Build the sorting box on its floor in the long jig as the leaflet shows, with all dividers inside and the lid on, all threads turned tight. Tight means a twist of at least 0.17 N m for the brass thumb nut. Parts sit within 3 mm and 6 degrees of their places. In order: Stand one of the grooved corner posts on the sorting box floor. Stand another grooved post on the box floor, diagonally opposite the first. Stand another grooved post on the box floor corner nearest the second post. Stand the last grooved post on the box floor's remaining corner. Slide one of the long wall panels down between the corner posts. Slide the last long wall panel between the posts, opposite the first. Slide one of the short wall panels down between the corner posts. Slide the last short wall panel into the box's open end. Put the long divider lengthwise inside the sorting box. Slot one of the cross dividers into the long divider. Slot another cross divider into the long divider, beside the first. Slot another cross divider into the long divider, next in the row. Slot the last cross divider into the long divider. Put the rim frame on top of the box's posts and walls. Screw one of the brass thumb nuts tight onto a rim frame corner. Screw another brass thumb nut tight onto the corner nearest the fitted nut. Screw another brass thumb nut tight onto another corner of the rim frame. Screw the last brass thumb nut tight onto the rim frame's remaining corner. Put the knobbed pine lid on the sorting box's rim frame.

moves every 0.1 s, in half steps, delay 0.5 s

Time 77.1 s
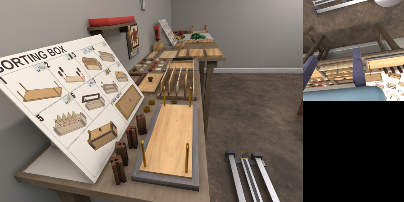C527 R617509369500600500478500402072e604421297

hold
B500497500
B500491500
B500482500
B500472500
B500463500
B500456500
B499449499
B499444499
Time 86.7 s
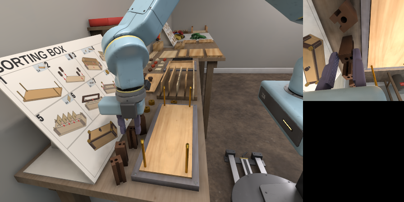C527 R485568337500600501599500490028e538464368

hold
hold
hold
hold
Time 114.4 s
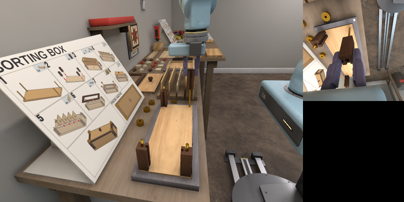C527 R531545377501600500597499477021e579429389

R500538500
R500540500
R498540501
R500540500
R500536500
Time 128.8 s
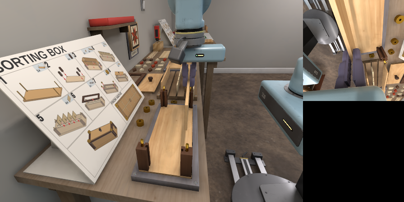C527 R520542347500600501403499523004e576432343

hold
hold
R501500502
hold
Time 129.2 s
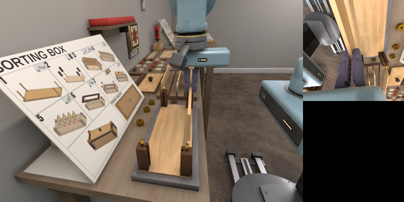C527 R520543344500600501403500523004e576432343

hold
hold
R499500502501500502500
R497500503
hold
R498500501
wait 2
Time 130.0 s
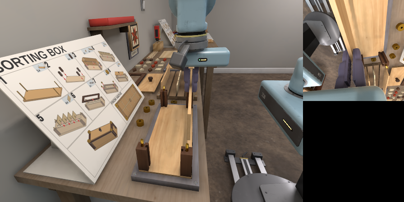C527 R520543344500600501403500522004e576432343

hold
R500510500
R500522500
R499524498
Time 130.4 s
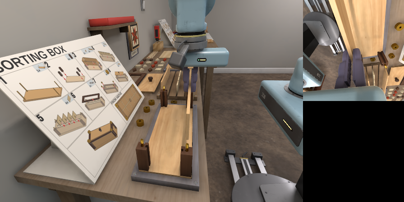C527 R519543345500600501403499522004e575432343

R501518498
R502514499
R501510502
R500506500
hold
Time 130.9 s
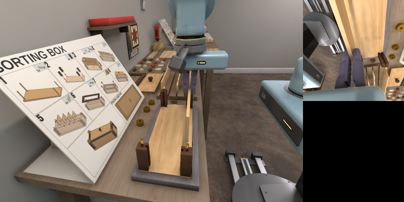C527 R519546345500600501403499522004e573434342

R500500500
hold
R500502500
R500514500
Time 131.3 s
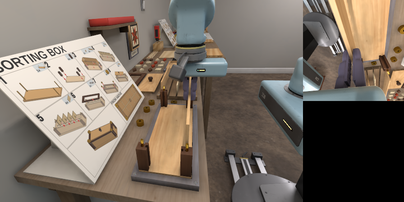C527 R519549345500600501403499522004e572435342

R500530500
R500538500
R500538500
R500536500
R502534499498500501500
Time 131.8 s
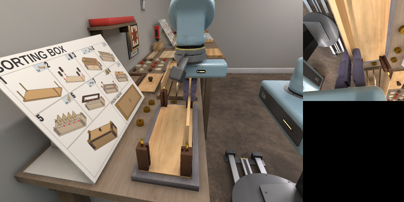C527 R519550345500600501403499523004e571436341

R501526498
R500518500
hold
hold
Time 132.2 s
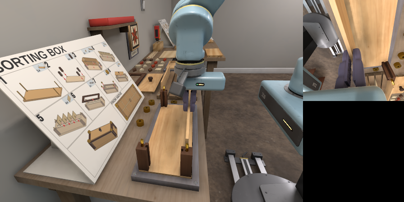C527 R519559345500600501403499523004e565440340

hold
hold
R500502500500500500510
R500502500500500500509
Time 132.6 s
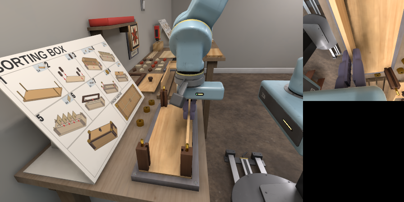C527 R519563345499600501403499523004e562442341

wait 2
R498486501
R492460502
R491446519
R491448550
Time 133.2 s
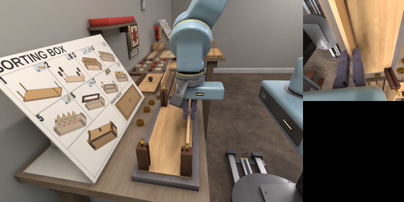C527 R519563345499600501403499523015e562442341

R493464579
R493484595
R493498602
R492500604
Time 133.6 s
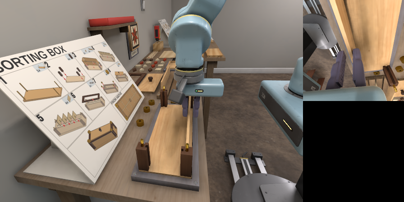C527 R518557345499600500403499522015e566438342

R492500606
R492500606
R492502604
R494500604
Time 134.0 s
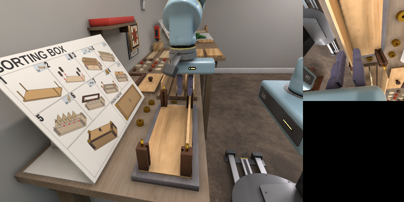C527 R517551363500600500403499523015e566436353

R494500605
R492500606
R492500604e489516563
R492500604e491518565
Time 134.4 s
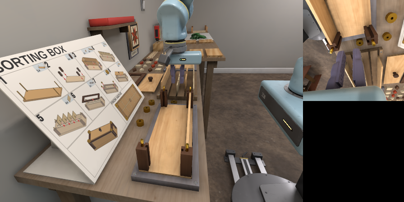C527 R515551386500600500403500523015e563437366

R494500604
R494500605
R494504604
R493508602
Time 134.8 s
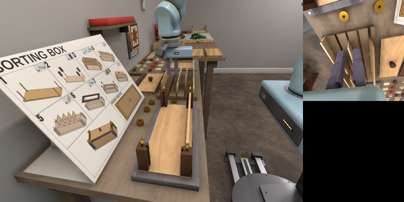C527 R514551409500600500403500522015e560440380

R495520578
R498536544
R498536515
hold
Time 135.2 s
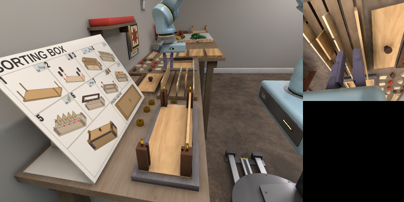C527 R512551432500600500403500522015e557446393

R500502500
hold
hold
R500512500
